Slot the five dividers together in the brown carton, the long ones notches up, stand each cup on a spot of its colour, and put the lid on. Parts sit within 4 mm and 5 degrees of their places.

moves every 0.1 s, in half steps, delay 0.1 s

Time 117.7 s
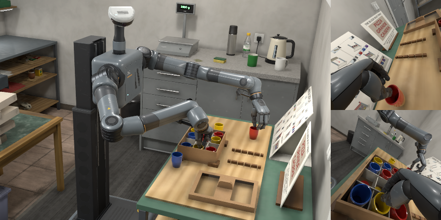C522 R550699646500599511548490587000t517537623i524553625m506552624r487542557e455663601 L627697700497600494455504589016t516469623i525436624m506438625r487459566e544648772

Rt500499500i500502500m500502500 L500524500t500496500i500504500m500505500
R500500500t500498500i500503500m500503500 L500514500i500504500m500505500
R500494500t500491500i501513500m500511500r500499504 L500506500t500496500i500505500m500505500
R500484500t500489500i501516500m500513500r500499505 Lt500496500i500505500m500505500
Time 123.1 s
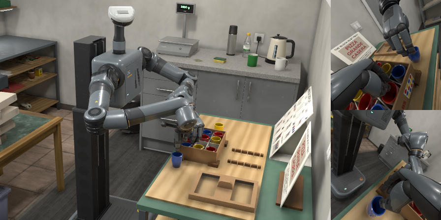C522 R523695628494600504507496600018t517529623i525564625m506564624r487540566e441654595 L541700657501599488443511581000t517461623i524446625m506449624r486458556e539664774

R500530500t500503500i500495500m500496500 Lt500501500i500498500m500497500
R500524500i500495500m500496500 Lt500501500i500498500
R500514500t500503500i500495500m500496500 L500500500t500505500i501494500m500491501r500501502
R500506500t500503500i500495500m500496500 L500492500t500513500i501489500m500483501r500501505
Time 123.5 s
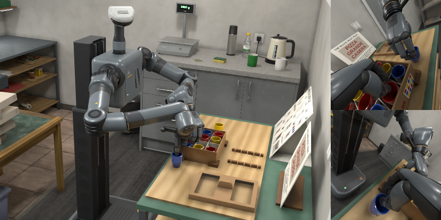C522 R523700628495600504507496600010t517532623i524558625m506559624r487540566e440656596 L541700657501599488443510581002t517463623i524443624m506447623r487458557e539664774

Rt500503500i500495500m500496500 L502482500m500480501r500501505
Rt500503500i500495500m500496500 L504468504t500507500m500489500r500501506
R500500500t500503501i500496500m500495501 L510458512500502500500m500498500r500501505
Rt500503500m500496500 L526462530502504500500m500503500r500501504
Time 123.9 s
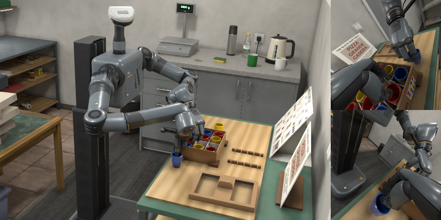C522 R523701628495600504507496600001t517536623i524553625m506554625r487540566e440656596 L542694658501599488443510582026t517474623i525433625m506430624r487459564e540661775

Rt500504500m500497500 L541474549502506500500r500500503
Rt501505499i500496499m500497499 L549488561502506502500
Rt502514495i499492497m500493496r500500498 L553496565502504502500e497472566
Rt503522491i499487495m500490494r500500497 L553500563502504502500
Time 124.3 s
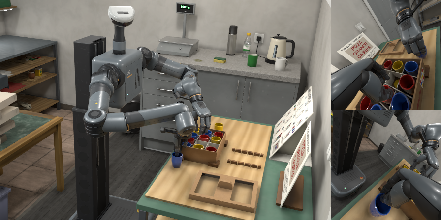C522 R523701628495600504507496600000t517538624i524551625m506551625r487540566e440656596 L552690670500599489446509584025t517474623i525433625m506432624r487460567e540656787

Rt503525489i499486494m500489494 L553500563502506502500
Ri499485493r500500497 L553500565502506502500
R500498500r500500497 L553500565502506500500
R500488500 L553500565504506500500
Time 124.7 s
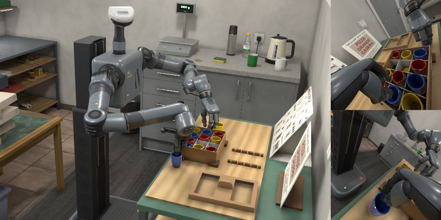C522 R523701628495600504507496600000t516539623i524551625m506550624r487540562e440656596 L564690684498600491450507586025t517474623i525433625m506432624r487459567e537650799

R500474500500498500500r500500497 L553500563
R504454502500494500500 L553500563502504502500
R510436506500488500500 L553502563502506502500
R524424516500482500500t504526488i499484493m500489494r500501498 L547506557502506500500
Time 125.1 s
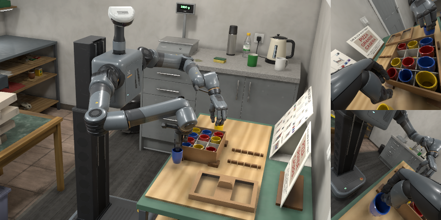C522 R524691628495600504502496600000t516539623i524551625m506550624r487540559e443654595 L575691698497600493453505588025t517474623i525433625m506432624r487459567e534645808

R542424529500478502500r500501498 L539510547502504500500
R561446541500476502500 L526514530
R577472549500476500500r500501498 L516516516
R583490555500476500500e609498540 L506510508e500494502
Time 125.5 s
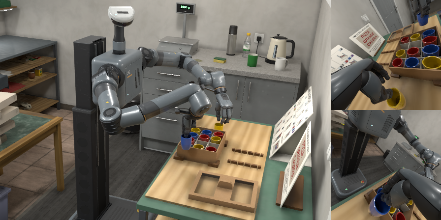C522 R536680636493600503485496599000t516539623i524551625m506550624r487541557e462654599 L582693705497600493455504589025t517474623i525433625m506432624r487459567e532644811

R583498557500476500500e603478541
R581500557500476498500e599474549
R579500555500476498500e595466555 L498500500500502500500
R575508551500478498500e585470561
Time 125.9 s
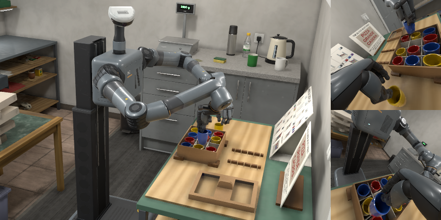C522 R554679649492600502467495594000t516539623i524551625m506550624r487542556e485648610 L582694706497600494455504589025t517474623i525433625m506432624r487459567e532643811

R567518543500480498500e573482565
R542526529500486498500
R520526512500490498500
R504516502 L498498498
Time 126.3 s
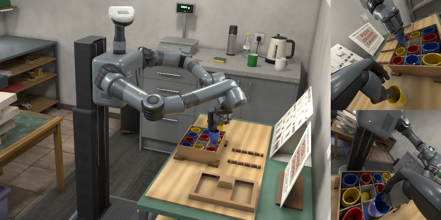C522 R564684655492600502457495590000t516539623i524551625m506550624r487542556e496647621 L582694706497600494456504590025t517474623i525433625m506432624r487459567e532643811

hold
hold
hold
R500514500504494502500i499483492m500490494r500501500e504494504
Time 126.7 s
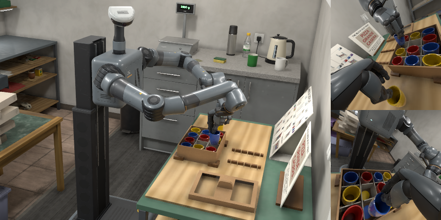C522 R564685655493600502456495590000t516539623i524551625m506550624r487542556e496647621 L582694705497600494456504590025t517474623i525433625m506432624r487459567e533643811

R498528500506488504500e510492510
R498542500506488502500e508502510
R500548500504492502500
R500546500
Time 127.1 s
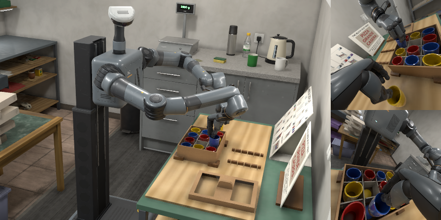C522 R564693655490599505450491586000t516539623i524551625m506550624r486543556e498647623 L582694705497600494456504590025t517474623i525433625m506432624r487459567e533644811

R500536502
R498526500
R500514500
R500506500
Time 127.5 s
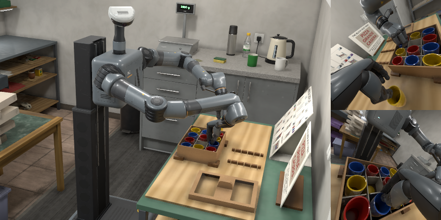C522 R564699655490599505449490586000t516539623i524551625m506550624r486543556e498650625 L582694705497600494456504590025t517474623i525433625m506432624r487459567e533644811

hold
hold
R500502500t504520491i499487494m500493496 L500510500t500499500i500502500m500502500
Rt501507498i500495499m500497499 L500520498t500497500i500505500m500504500
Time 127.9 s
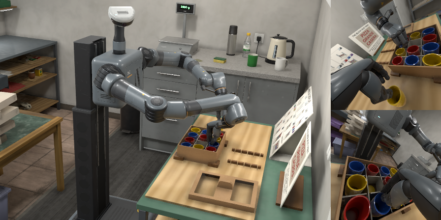C522 R564699655490599505449490586000t516539623i524551625m506550624r486543556e498650625 L582694705497600494456504590024t517474623i525433625m506433624r487459567e533644811

Rt500499500i500501500m500501500 L500528498
Rt500499500i500501500m500501500 L500530500502498500500t500497501i500505500m500504501
Rt500499500i500503500m500502500 L500524500t500497501i500505500m500504501
R498498500t500499500i500503500m500503500 L500514500500500500500t500497500i500505500m500504500
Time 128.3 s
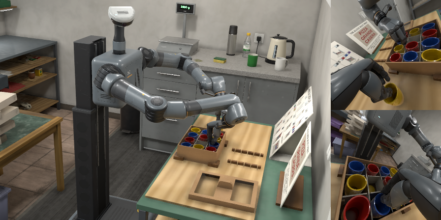C522 R564700656490599505449491586000t516536624i524551625m506551624r486543556e498650625 L582700705497600494455503589016t517470624i525439625m506438625r487459567e532647810

R498486500t500496499i501509499m500509500r500499502 Lt500495500i500505500m500506500
R500474500t500489499i502519499m500514500r500499505 L498502500t500494500i500505500m500506500
R500468498500512500500t501484500i502517498m500517501r500499505 Li500505500m500505500
R500472494500524500500t500486501i502517500m500515501r500499505 Lt500495500i500505500m500506500
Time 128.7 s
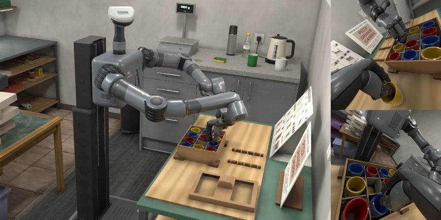C522 R564695655490599505452491587022t516527623i525565624m506564624r487542560e497649623 L582701705497600494455504589004t517465624i524445625m506444625r487459567e532647810

R500478486500532498500t500493500r500499505 Lt500494500
R500482480500536498500t500498500r500499505 Lt500494500
R500486478500538500500 Lt501493497i500504498m500502498
R500492476500538500500e465496464 Lt502484493i499509496m500507495r500500497
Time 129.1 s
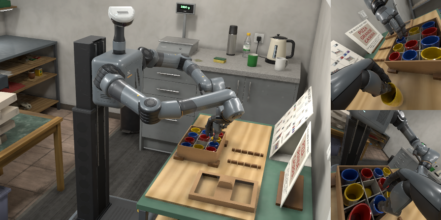C522 R564691652492599507476491597038t517520623i526574625m506574625r487541566e490649616 L582701705497600494455504589000t517462625i524447625m506447625r487459567e532647810

R500494474500538498500 Lt504474487i499514493m500512492
R500496472500538498500 Lt504473487i499515493m500513493r500500497
R500498470500538500500 Lr500500497
R502500472500538500500 L500498500m500512494r500500497
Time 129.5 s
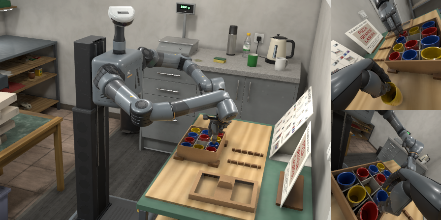C522 R564690646495600508505492600038t517519623i526574625m506574625r487541566e482649608 L582701705497600494455504589000t516460623i524448624m506448624r487459563e532647810

R502500474500538500500 L500490500
R500498472500538498500 L500478500r500500497
R500500472498536498500 L498460498
R500500472498536500500 L496446492
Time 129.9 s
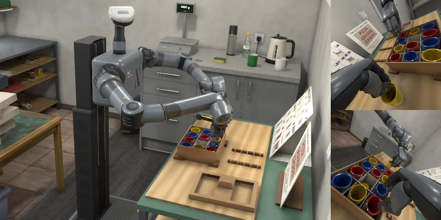C522 R565690640498600509532492594038t517519623i526574625m506574625r487541566e474649603 L582697705496600494455504589000t516460623i524448624m506448624r487459560e533645810

R500500472500538500500e464490480 L490436480r500499498
R500500472500538500500e462486479 L482432466
R500500472498538500500 L473440446
R500502474498538500500 L467458434i499515493r500499499
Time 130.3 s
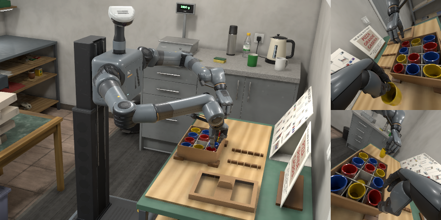C522 R565690634500600508558493581038t517519623i526574625m506574625r487541566e466646599 L578683698497600494455504589000t516460623i524448624m506448624r487458558e536641806

R502500474500538500500 L463476425
R502500472500538500500 L461488423
R500500472498536500500 L459496421
R500500474498536500500 L459498421e521504440
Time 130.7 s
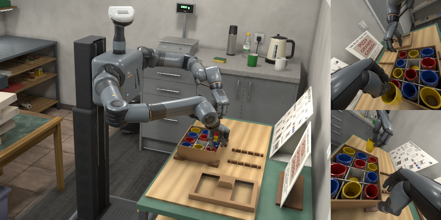C522 R566690628502600507578494562038t517519623i526574625m506574625r487541566e459644596 L570680681496600494455503589000t516460623i524448624m506448624r487458557e541643794

R500500474500538500500 L459500423498500498500
R502500474500538500500 L461498421
R502500472498538500500 L459500421
R500500472498538500500 L459504423
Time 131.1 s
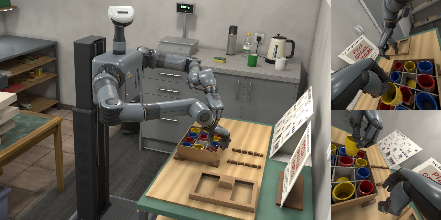C522 R566690622504600506593494537038t517519623i526574625m506574625r487541566e454642595 L561680664497600494455504589000t516460623i524448624m506448624r487458557e544645779

R500500472500538500500 L465512434
R502500474500538500500e492492498 L471518446
R502500474498538502500 L482522468
R502498476498536502500 L492522486
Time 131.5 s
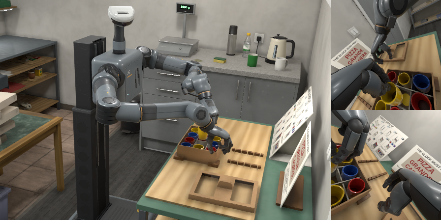C522 R566690616505600504599495513038t517519623i526574625m506574625r487541566e452641594 L555683653497600494455504589000t516460623i524448624m506448624r487458557e545646769

R502500476500538500500 L498516498
R502500474500538500500 L500504500
R502500472498538502500
R502500472498538502500
